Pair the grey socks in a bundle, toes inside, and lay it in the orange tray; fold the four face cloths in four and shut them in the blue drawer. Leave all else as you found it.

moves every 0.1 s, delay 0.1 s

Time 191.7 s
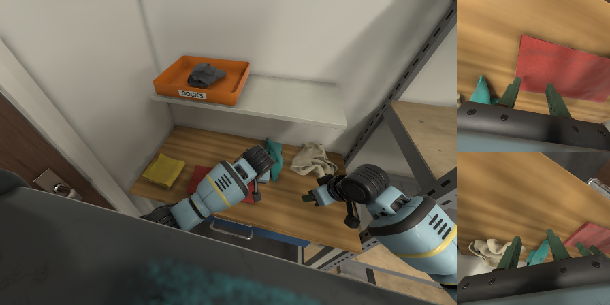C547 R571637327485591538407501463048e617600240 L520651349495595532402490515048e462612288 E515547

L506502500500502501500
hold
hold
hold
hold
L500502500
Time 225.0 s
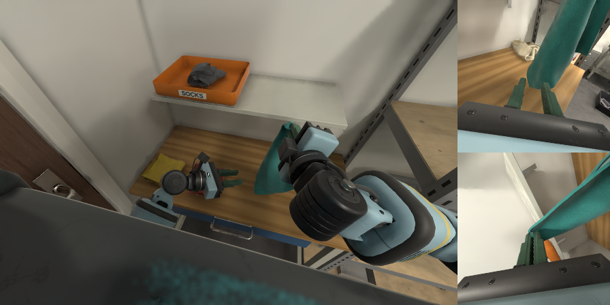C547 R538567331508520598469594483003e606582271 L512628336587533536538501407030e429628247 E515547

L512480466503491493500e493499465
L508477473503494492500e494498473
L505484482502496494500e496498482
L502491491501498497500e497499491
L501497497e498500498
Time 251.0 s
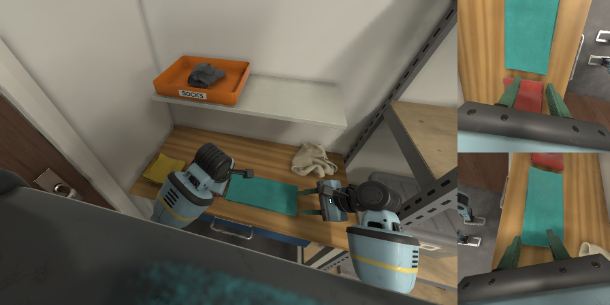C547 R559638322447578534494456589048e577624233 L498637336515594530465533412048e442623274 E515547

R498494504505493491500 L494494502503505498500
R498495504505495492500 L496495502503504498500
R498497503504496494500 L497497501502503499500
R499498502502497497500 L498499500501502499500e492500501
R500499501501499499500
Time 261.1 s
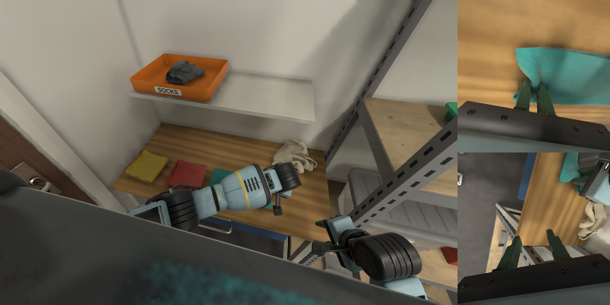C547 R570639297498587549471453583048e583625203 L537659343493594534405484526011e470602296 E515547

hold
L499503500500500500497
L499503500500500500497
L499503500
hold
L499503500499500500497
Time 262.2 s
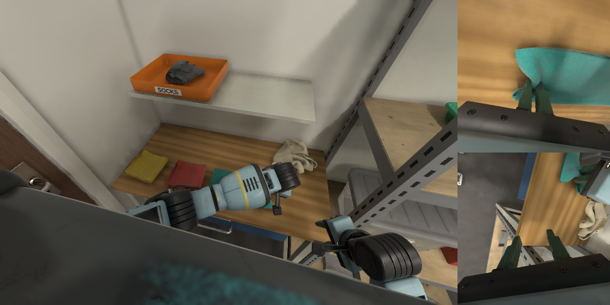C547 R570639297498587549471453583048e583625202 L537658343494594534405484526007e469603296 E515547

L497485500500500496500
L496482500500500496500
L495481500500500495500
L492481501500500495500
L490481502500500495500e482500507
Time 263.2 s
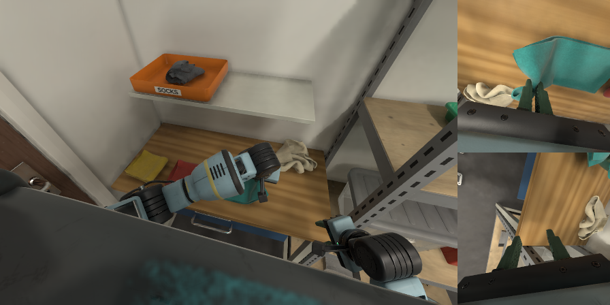C547 R570639297498587549471453583048e583625202 L527640345512593534403503526007e450605300 E515547

L482493505498500493500
L481494505498500493500
L481496505498500493500
L481498505497501493500
L481500505497501493500
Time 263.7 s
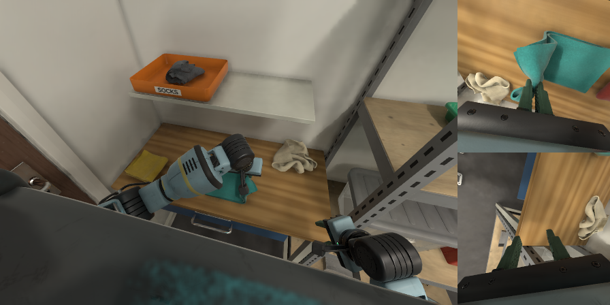C547 R570639297498587549471453583048e583625202 L516637348525592530405517526007e437607299 E515547

L481503505498500493500
L482505505498500493500
L482506505497500493500
L482506505497500493500
L482508505497500494500
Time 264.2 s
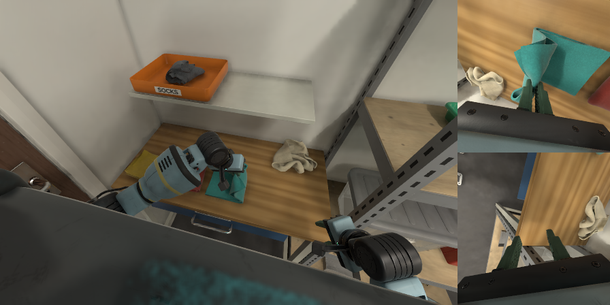C547 R570639297498587549471453583048e583625202 L506639351536589526408530525007e425609294 E515547

L483508505497501494500
L485510504497501494500
L485512504497500494500
L485514504497500494500
L486514504497501494500
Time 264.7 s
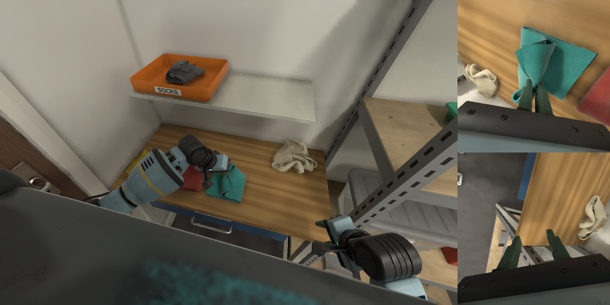C547 R570639297498587549471453583048e583625202 L497645353546586521412542523007e416610290 E515547

L487515504497501494500
L487515504497501495500
L489513503497501496500
L490511503497501497500
L493509502498501498500
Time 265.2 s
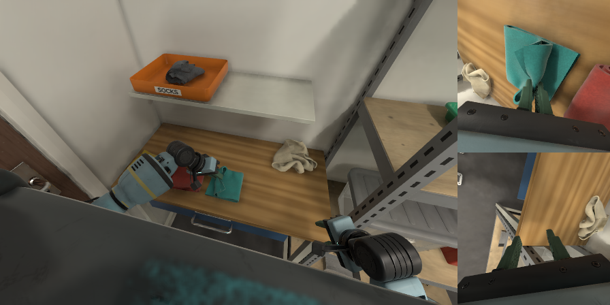C547 R570639297498587549471453583048e583625202 L491653355554583515416550522007e412610288 E515547

L496506501498501498500
L498502500499500499500
hold
hold
hold
L499500500501500502523
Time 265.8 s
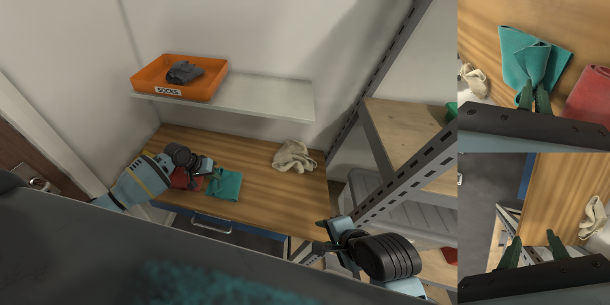C547 R570639297498587549471453583048e583625202 L489654355555582514417551522007e412610287 E515547

L497500500501500504500
L495500500502500506500
L493500500503500508500
L490499500504499510500
L487499500504499512500
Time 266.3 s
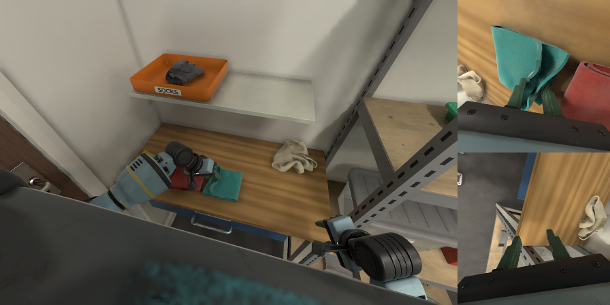C547 R570639297498587549471453583048e583625202 L487654355546587518412541524030e411609288 E515547

L485499500504500512500
L484499501505500512500
L484498500505499511500
L484496500504499510500e492494503
L486492499505500509500
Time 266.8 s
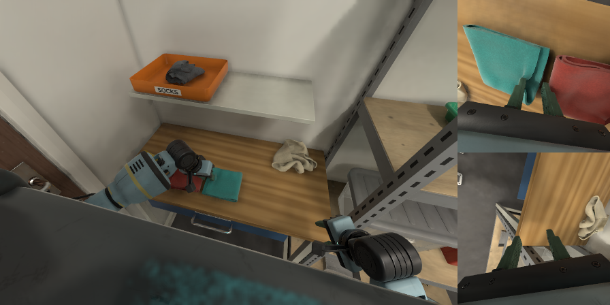C547 R570639297498587549471453583048e583625202 L478653355525593526405519525030e407606290 E515547

L489488499505500508500
L494486498504499505500
L499486498503500502500
L503487498502500501500
L504488498502500501500
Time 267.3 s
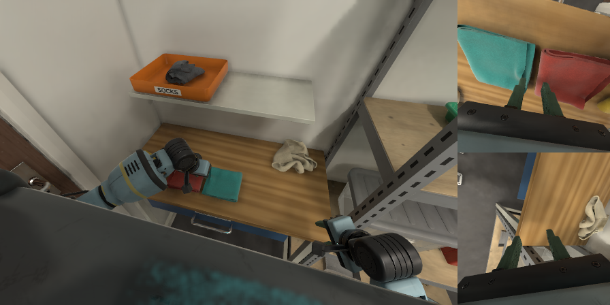C547 R570639297498587549471453583048e583625202 L475646354516593533404507526030e405604290 E515547

L505491497502500501500
L504495498
L502498499
hold
hold
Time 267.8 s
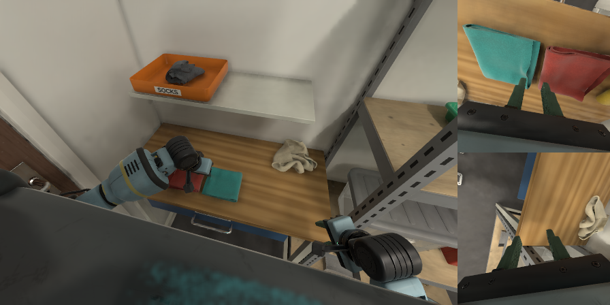C547 R570639297498587549471453583048e583625202 L476643353515592535404505526030e406604291 E515547

hold
L501500500e508508494
Le516518487
L500500500e520521484
Le521520483
Le523519483
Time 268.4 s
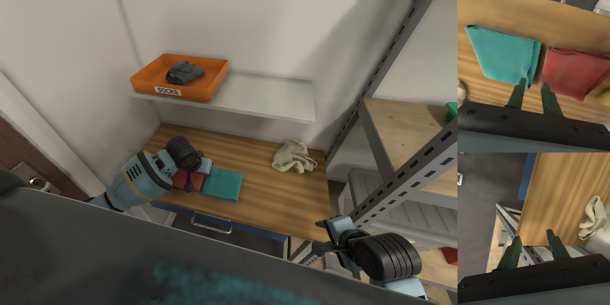C547 R570639297498587548471453583048e583625202 L477643354515593535404506526030e414613284 E515547

Le525518483
Le527516484
Le521511488
hold
hold
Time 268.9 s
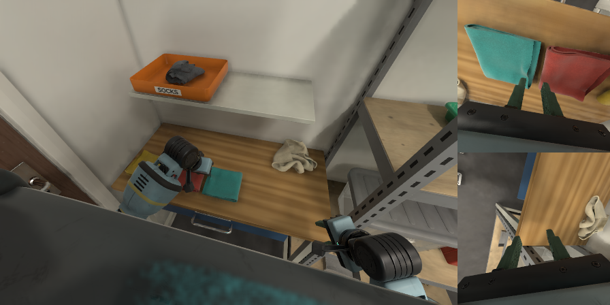C547 R570639297498587549471453583048e583625202 L476643354515593535404506526030e425619278 E515547

hold
hold
B498500500
B489500500
B474500500
B461500500
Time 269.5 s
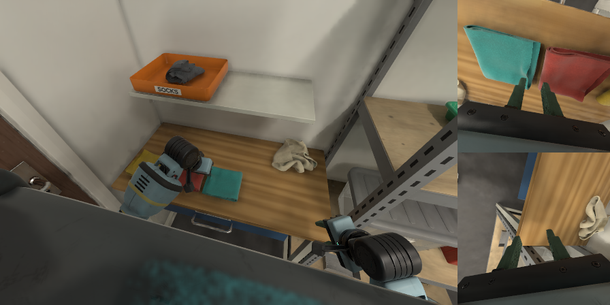C547 R570639296498588548471453584048e582625199 L476643353515593535404506526030e424619274 E515547

B457500500
B464500500
B479500500
hold
hold
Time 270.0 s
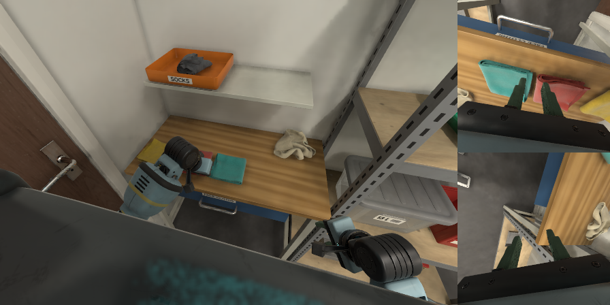C547 R571639297498587549471453583048e584625204 L477642354515592535404506526030e425620279 E515547

hold
hold
hold
hold
hold
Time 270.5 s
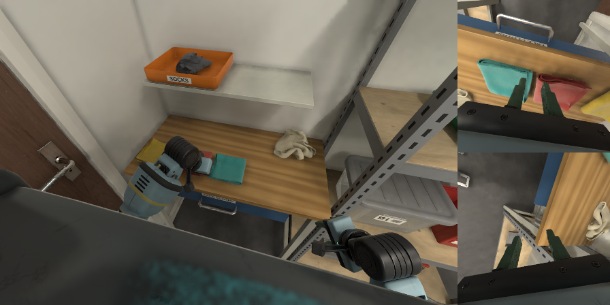C547 R570639297498587549471453583048e583625203 L476643354515592535404506526030e425619278 E515547

L500501497501503501508
L499501493502506501500
L497502488503509502500
L497504485504512503500
L498506483504514504500
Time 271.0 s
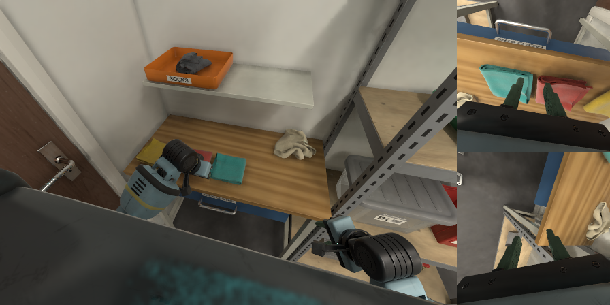C547 R570639297498587549471453583048e583625202 L476644350516592537407502537038e419620274 E515547

L497506482505515504500
L497506482505516504500
L498507482505516504500
L499508484505516504500
L499509486505516504500
